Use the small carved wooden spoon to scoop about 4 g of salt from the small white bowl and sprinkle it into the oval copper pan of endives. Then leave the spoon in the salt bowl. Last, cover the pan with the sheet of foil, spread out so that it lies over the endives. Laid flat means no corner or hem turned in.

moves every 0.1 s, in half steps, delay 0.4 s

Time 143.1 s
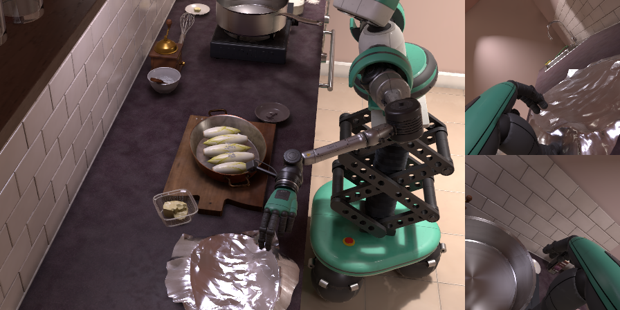C538 R545726800467594511411465529096t515488623i521606624m504606625r487607622l472604602e605743849 L532787529485581443520559578054t515487624i524419625m507419625r490460566l478461560e624747606

L523502524504500499500t499507499
L514502516504500499500
L506502508
Lt499505500
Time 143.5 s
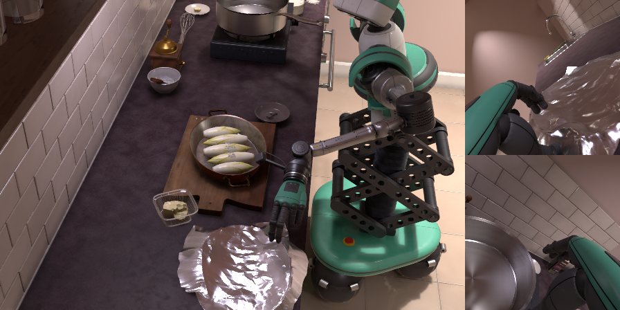C538 R545726800467594511411465529096t515488623i521606624m504606625r487607622l472604602e605743849 L538787536486583447521555581055t515489625i524419625m507419625r490460566l478461560e631743608

hold
Lt498504500
L499500498502500500500t499500500i500503500m500504500
L497490497509500498500t500495500i500505500m500505500
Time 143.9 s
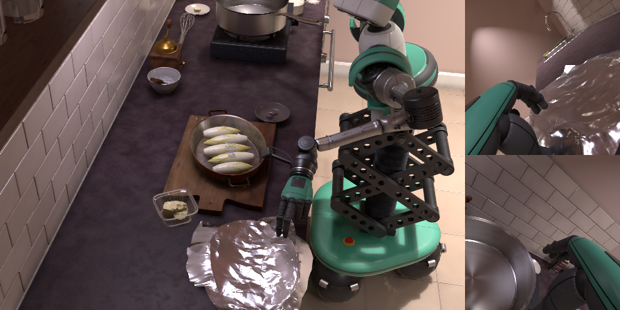C538 R545726800467594511411465529096t515488623i521606624m504606625r487607622l472604602e605743849 L541787539487585448521553582056t515490624i524419625m507419625r490460566l478461560e633741608

L497478495517502496500t500495500
L498468493524504494500
L498468491527508490500t500499500
L499478489523518489500t500495500i500503500m500504499r500500499l500500499
L500490485519526490500t500498500i500501500m500501500r500500501l501500500
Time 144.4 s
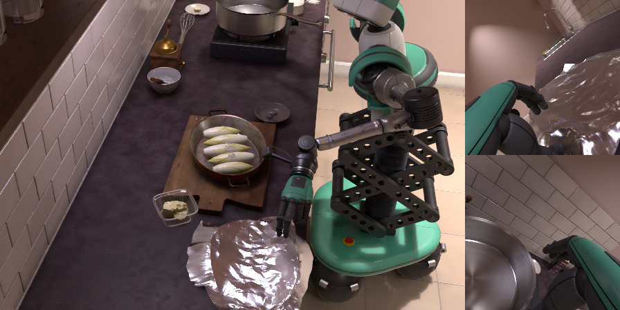C538 R545726800467594511411465529096t515488623i521606624m504606625r487607622l472604602e605743849 L541786539488588454522547585049t515487624i524423625m507423625r490460566l478461560e633741608

L501498482514530493500t500495500i500502500m500502500r500500499
L501502482512532493500t500500501i500499500m500498500r500500501
L502502484510534492500
L500502484510534492500t500501500
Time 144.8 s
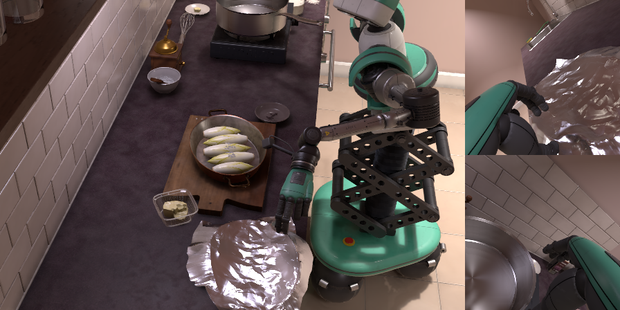C538 R545726800467594511411465529096t515488623i521606624m504606625r487607622l472604602e605743849 L541782538491595469532532589043t515483624i524425625m507425625r490460565l478461559e633741608

L500504484510532492500
L501504482510532492500
L501504482510532492500
L500502484510532492500
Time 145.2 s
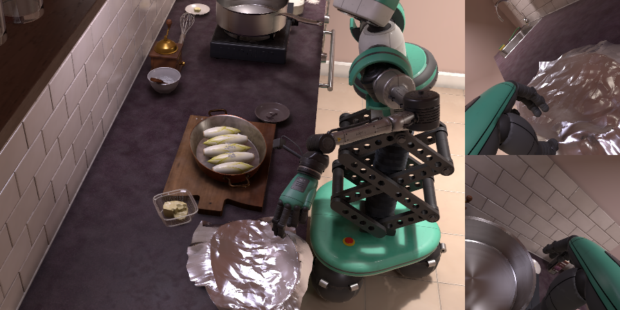C538 R545726800467594511411465529096t515488623i521606624m504606625r487607622l472604602e605743849 L541782535491598480554521582043t515482625i524425625m507424625r490460566l479461560e632744607

L498502483510532492500
L498500483508532492500
L500500485506526493500
L502504490505518495500
